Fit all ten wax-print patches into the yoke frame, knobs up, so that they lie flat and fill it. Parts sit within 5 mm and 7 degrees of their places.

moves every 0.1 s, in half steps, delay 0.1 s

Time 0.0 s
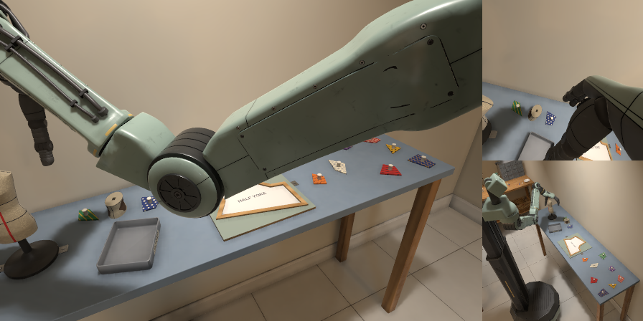C530 R411560388500600500503500600115t519487648i527625649m505626650r484626645e483552339

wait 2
Ri501500500m501500500r500488501
Ri502500500m502500500r500451492
Ri503500500m502500500r502430465
Rm502500500r503442438
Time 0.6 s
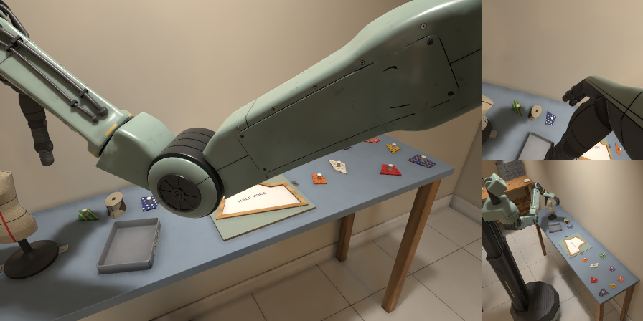C530 R411560388500600500503500600115t519487648i529625649m507626650r483574634e483552339

Rr503474446
hold
Rr500500492
Ri500499500
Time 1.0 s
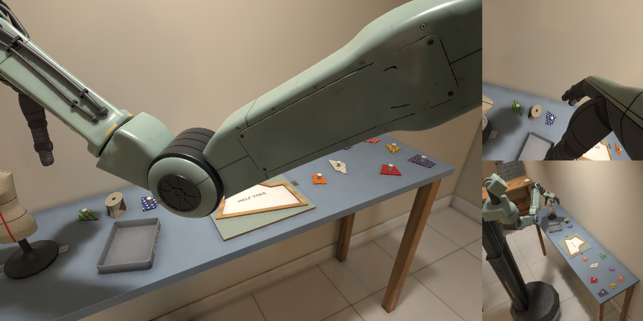C530 R411560388500600500503500600115t519487647i530625649m508626650r486548580e483552339

R502502502t500504501i500494501m500496500
R503508506t500507501i500491501m500493500
R505516510t500509501i500489500m500490500
R507520515t500510500i500490500m500490500
R508526519t500510500i500490500m500489500
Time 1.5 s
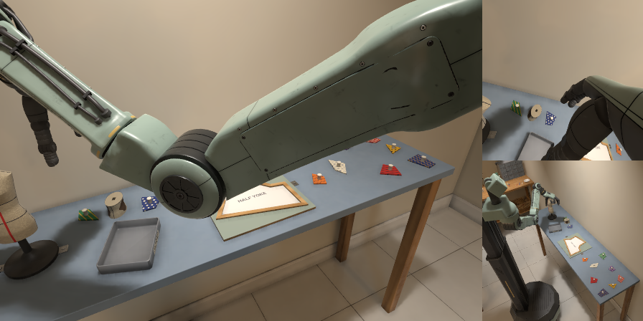C530 R412563390500600500503500600100t520496649i530613650m508617650r486548580e484553340

R510530523t500511500i500490500m500489500
R512538527t500511500i500489500m500489500
R513544533t500511500i500490500m500490500
R515546535t500511500i500490500m500490500
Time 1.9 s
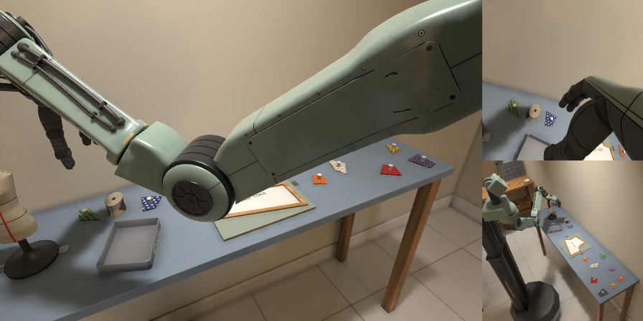C530 R413569395500600500503500600076t520508649i530601650m508604650r486548580e487556341

R517548536t500510500i500489500m500489500
R517550536t500510500i500489500m500489500
R515550535t500509500i500489500m500489500
R515548535t500509500i500489500m500489500
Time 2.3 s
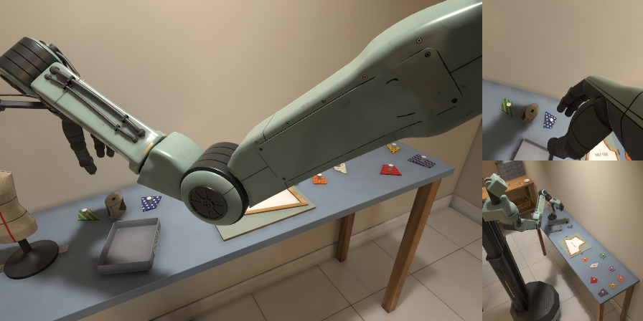C530 R417581404500600500503500600046t520522649i530586650m508589650r486548580e493562345

R515550535t500510500i500494500m500490500
R517550536t500509500i500496500m500495500
R517548536t500504500m500497500
R517550536t500500499
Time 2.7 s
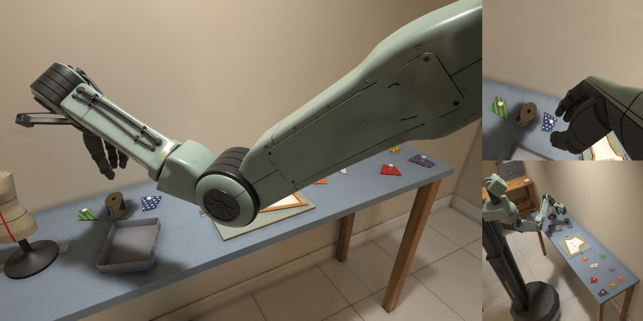C530 R420592411500600500503500600026t520533649i530577650m508578650r486548580e498565347

R515550535t500501499i500499499m500498499r500500498
R515550535t500502500i501500500m500499500r500500499
R513550531t500501500i500499500m500499500
R513550529r500500499
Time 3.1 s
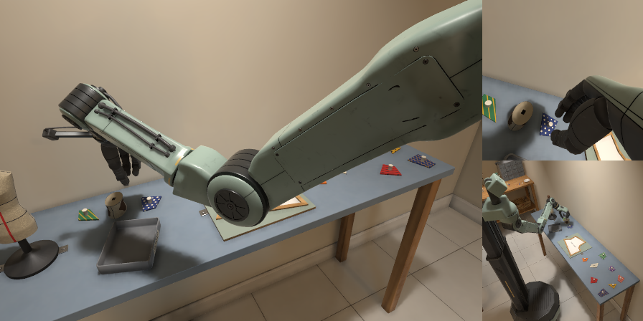C530 R424604419500600500503500600023t520534648i531576650m508577650r486548579e501567350

R512546525t500501500i500501500r500500501
R510540521i500501500
R508536521m500501500
R508532519
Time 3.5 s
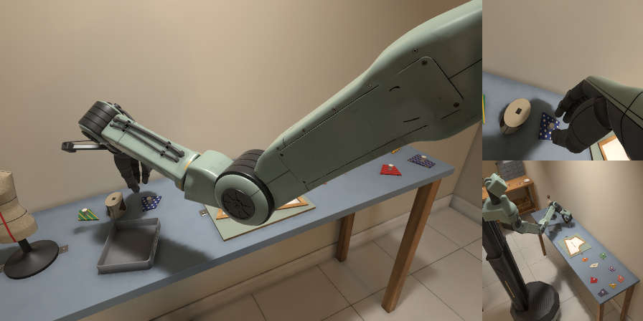C530 R426614425500600500503500600022t520535648i531577650m508576650r486548580e503568352

R507530515
R505524510
R505520510
R503516508
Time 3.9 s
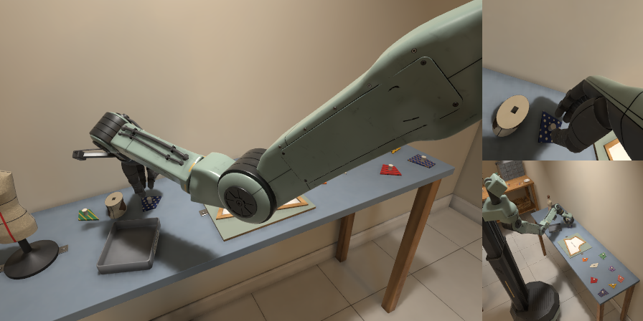C530 R427619428500600500502500600022t520536648i530577650m508577650r486548580e504568353

R501510506
R502504502
R502502500
hold
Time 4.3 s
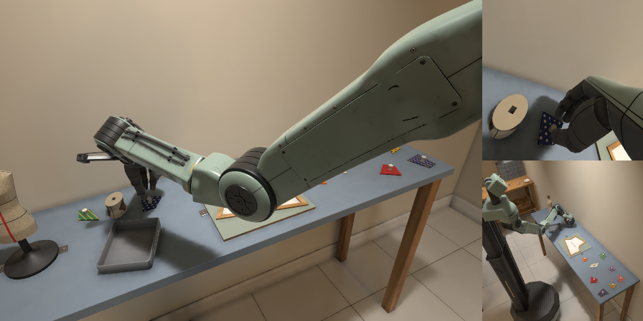C530 R427622429500600500503500600022t520536648i530577650m508577650r486548580e504568353

hold
R500514500
R500528500t499501500i500498500m500498500
R500530500i500499500m500499500r500500499
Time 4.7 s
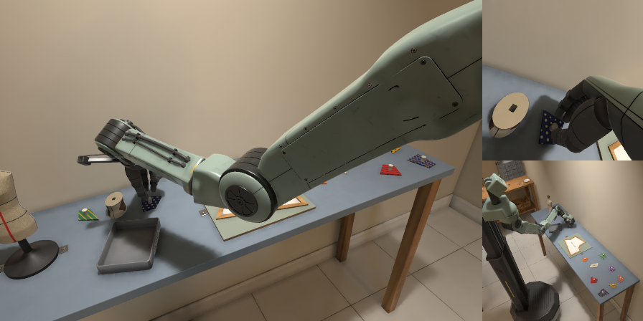C530 R428625429500600500502500600022t520536648i530576650m508577650r486548580e504568353

R500526500t500501500r500500498
R500518500t500502500i500497500m500498500r500501500
R500512500t500504500i500495500m500495500r500500501
Ri500495500
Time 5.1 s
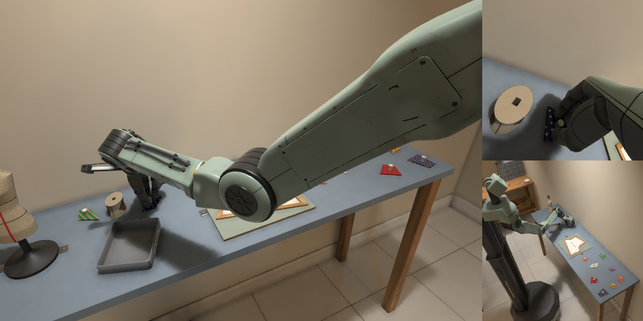C530 R428629429500600500503500600016t520538648i531573650m508574650r486549579e504568353

Rt500504500i500494500m500495500
Rt500503500i500494500m500495500
Rt500503500i500494500m500495500
Rt500504501i500494500m500495500
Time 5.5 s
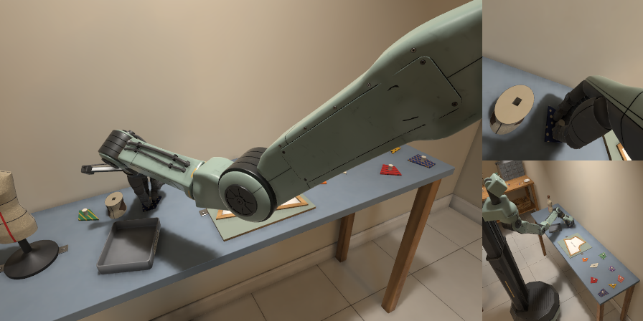C530 R427630429500600500503500600006t520542649i531566651m508568650r487548580e504568353

Rt500499500i500499499m500498500
R502498500t500501499i500499499r500500499
R502484500m500500499r500500498
R506468499500496500500t500504499i500498500m500498499r500501497
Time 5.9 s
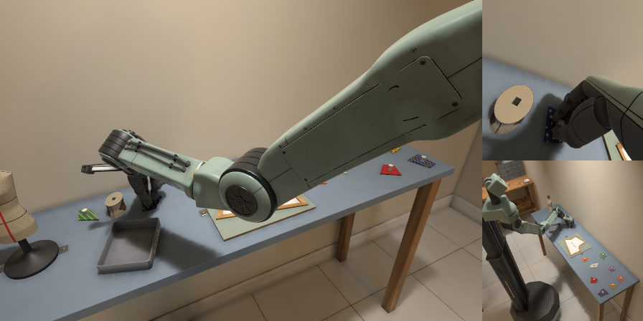C530 R428628429500600500503500600005t520542649i531565650m508566650r487548579e504568353

R520456496500486500500
R537452493500478500500
R551460492500470500500
R563474490500462500500
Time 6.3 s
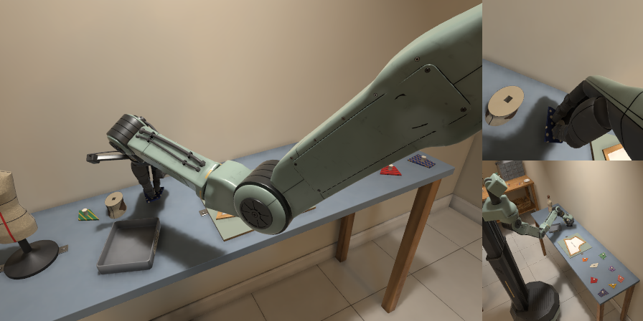C530 R435619428500600500487500599004t520542649i531564650m508566650r486549577e513576351

R573484486498456500500
R582492485498450500500
R590498484500444500500
R594500484500442500500
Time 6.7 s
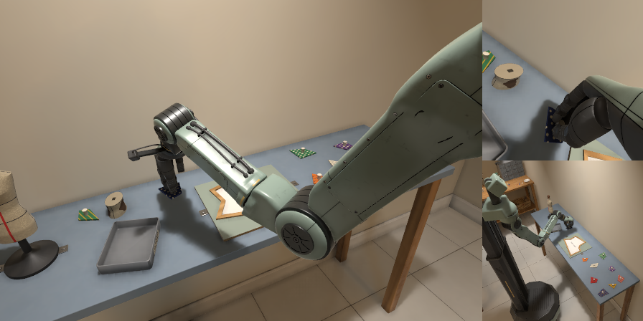C530 R450616425500600500456500590004t520542649i531564650m508566650r486549577e527584347

R596500484500442500500
R594502484498442500500
R594504484498442498500
R592504484498442498500
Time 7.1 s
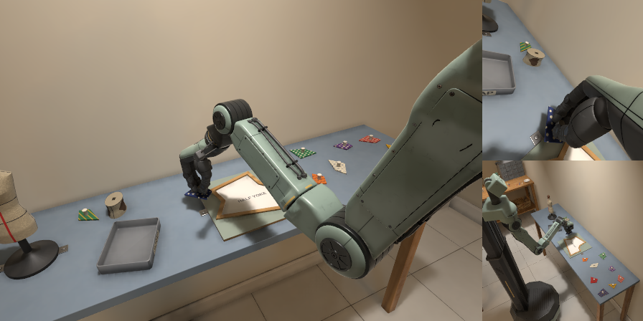C530 R473616421500600501418499558004t520542649i531564650m508566650r486549577e546592342

R586510486498446500500
R575518489498454500500
R559528489498464498500
R541532492498474498500
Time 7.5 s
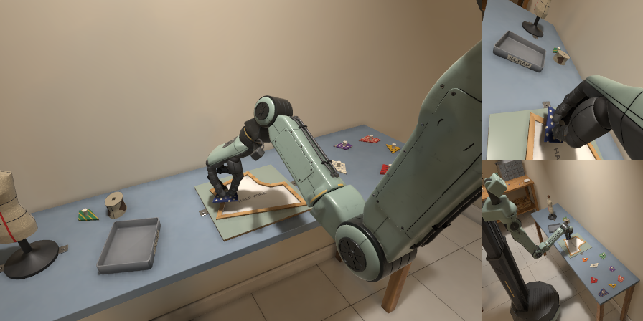C530 R489620418499600501403499526004t520542649i531564650m508566650r486549577e553593341

R522532498498486500500
R508524501
R502512500498500498500
hold
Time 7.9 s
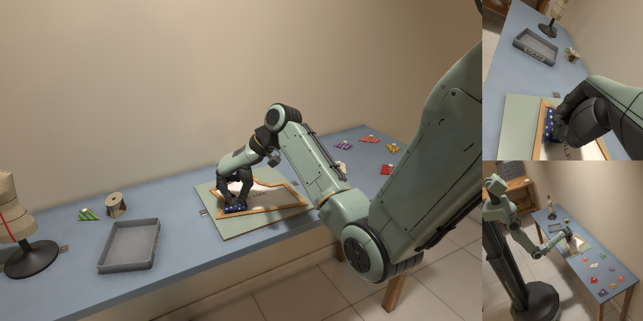C530 R492625418500600500402500520004t520542649i531564650m508566650r486549577e554593341

R500500500
hold
R500502500
R498504500500496500500
R498508500500494500500
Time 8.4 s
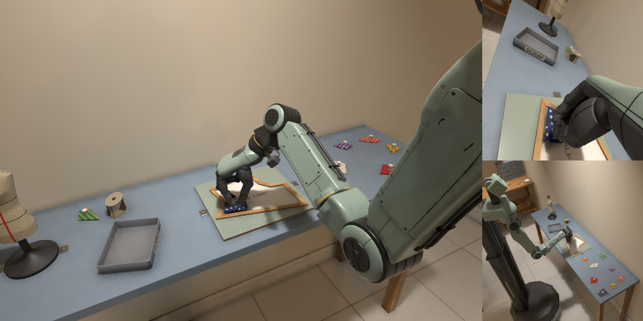C530 R492625418500600500402500519004t520542649i531564650m508566650r486549577e554593341

R498508500
R498508500t500502500m500499500
R496506498t500501500i500499500
R496504496t500499500i500501500m500501500
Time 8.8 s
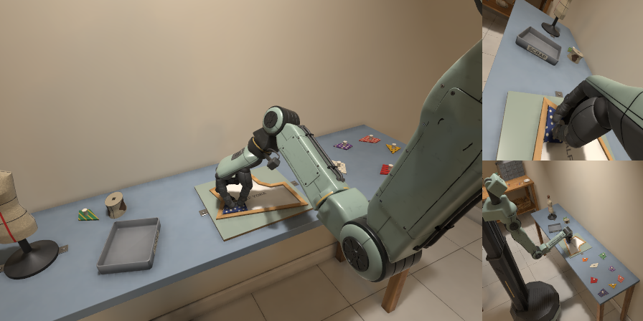C530 R492627417500600500401500517004t520542649i531564650m508566651r486549577e554593341

R498504498
Rt500499500i500502500m500502500
Rt500499500i500502500
Rt500496500i500505500m500504500
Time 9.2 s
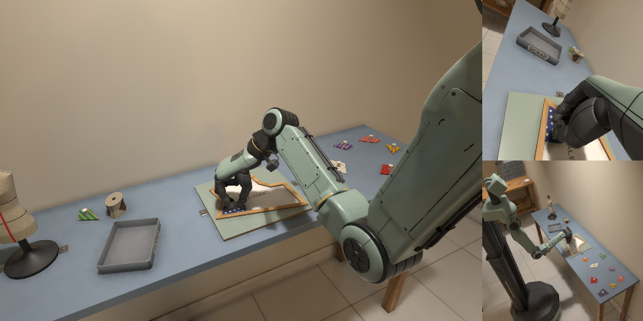C530 R491628417500600500401500517007t520541649i531565650m508568650r486549577e554593341

R500498500t500492499i501512500m500507499r500500501
R500496500t500492500i500510500r500499502
Rt500497500i499505500
Rt500502500r500500502
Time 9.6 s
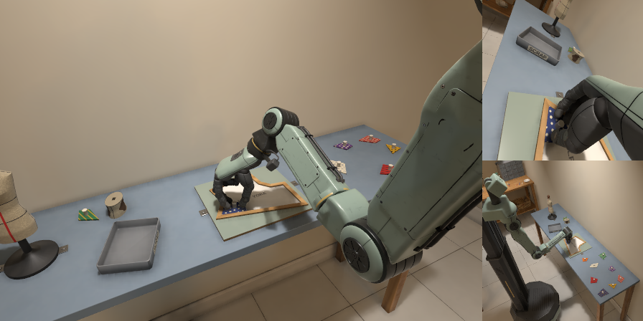C530 R491627417500600500401500517022t519534649i531576650m508575649r487548579e554593341

Rt500504500i500499500r500500501
Ri500499500
R500494500t500500501i500501500m500502500
R502478500t500499500
R507462507500504500500
R524458520500516500500
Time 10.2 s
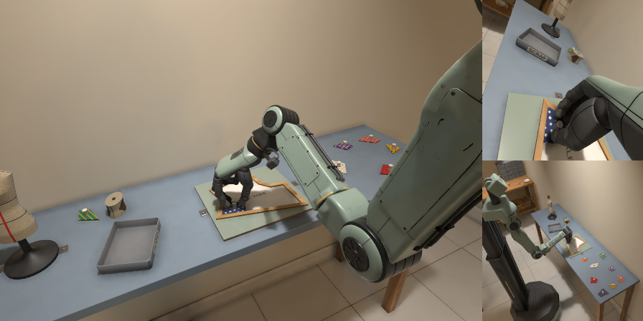C530 R492624417500600500402500518022t519536649i531576650m508577649r487548580e554593342

R545462536500530500500
R567474554500544500500
R584486568500554500500
R594496575500560500500
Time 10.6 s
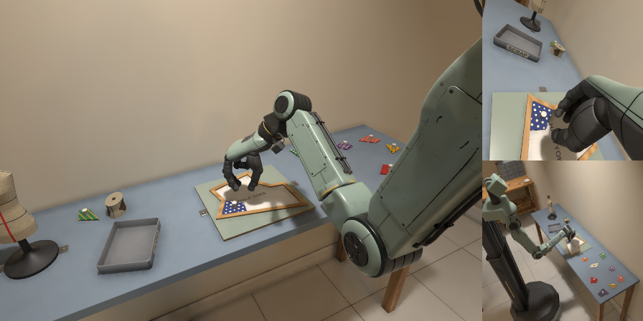C530 R503617427500600500410500543022t519536649i531576650m508577650r487548580e557593343

R597500579500562498500
R597500581500564498500
R597500579500564498500
R597500579502564498500
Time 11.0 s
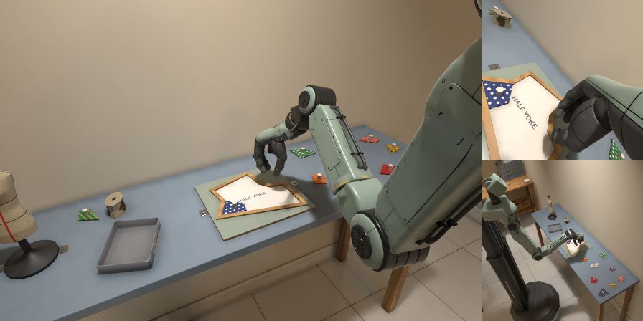C530 R522616442499600499435500576022t519536649i531576650m508577650r487548580e559592345

R597500579502564498500
R597502579502564498500
R597500581502564498500
R597500581500564496500
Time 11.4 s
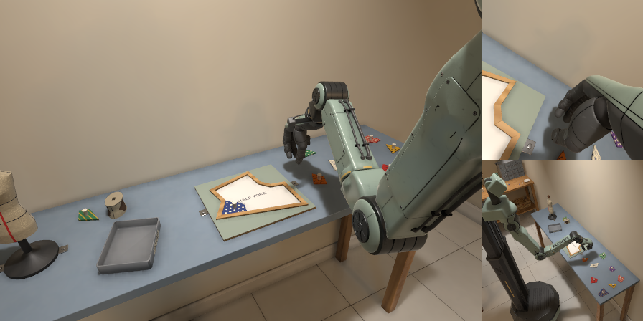C530 R543616460499600499478500598022t519536649i531576650m508577650r487548580e561590352

R595500581500562496500
R595500581502562498500
R595500579502564498500
R592500574500562496500
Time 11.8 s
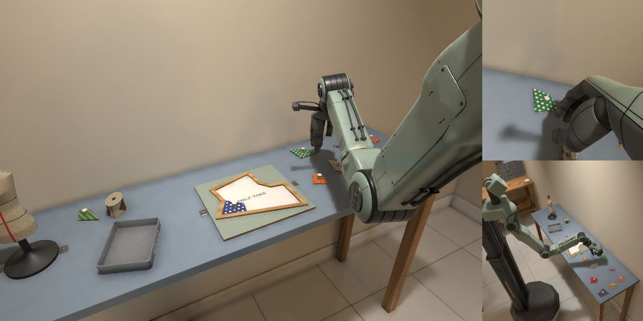C530 R564616477499600499525501597022t519536649i531576650m508577650r487548580e563584365

R586502572500556496500
R575506563502548496500
R563512554502542498500
R552516545502536498500
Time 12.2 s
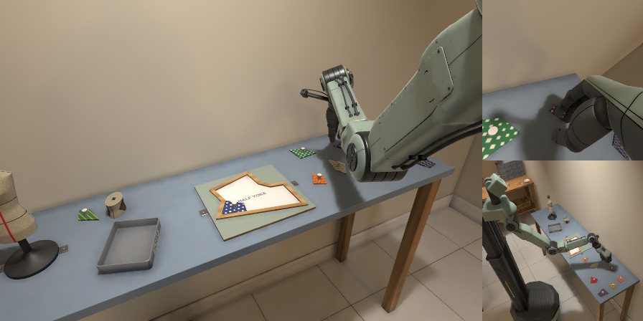C530 R585618494499600499566501575022t519536649i531576650m508577650r487548580e567569385

R545516538502530498500
R537518531500526498500
R526516524500518498500
R517512516500512498500
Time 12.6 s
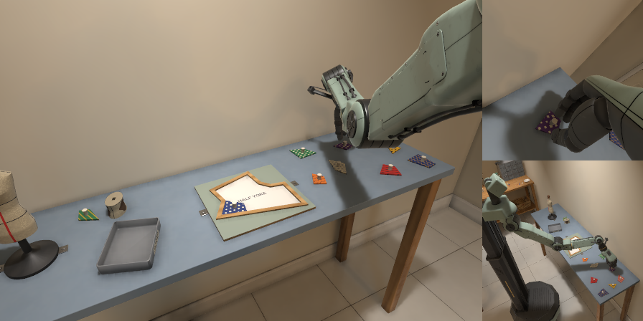C530 R595621502499600499581501558022t519536649i531576650m508577650r487548580e569558396

hold
hold
R498500500
hold
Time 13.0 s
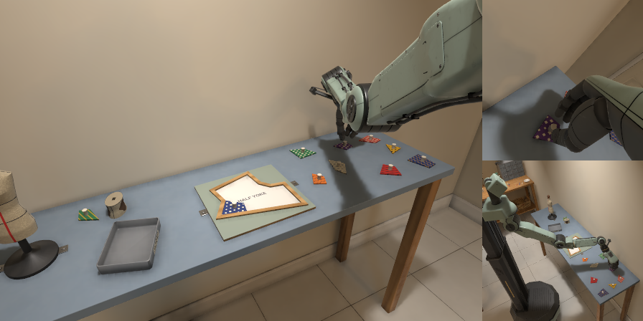C530 R596622503500600500583500555022t519536649i531576650m508577650r487548580e569555398

hold
R498512502
R498524502t500502500i500498500m500499500
R498528500m500499500
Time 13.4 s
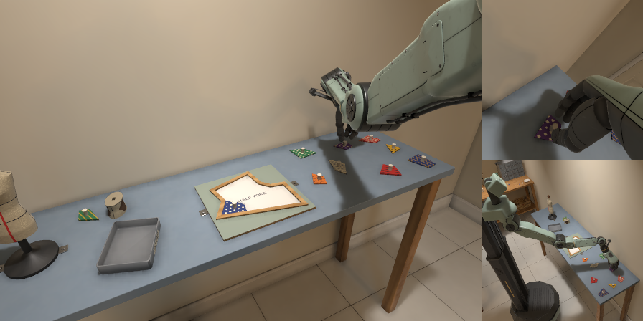C530 R596625504500600499583500555021t519536649i531576650m508577649r487548580e569554399

R500526498r500500499
R500520500t500502500i500497500m500498500r500500501
R500512500t500505500i500494500m500496500r500500501
Ri500494500m500496500
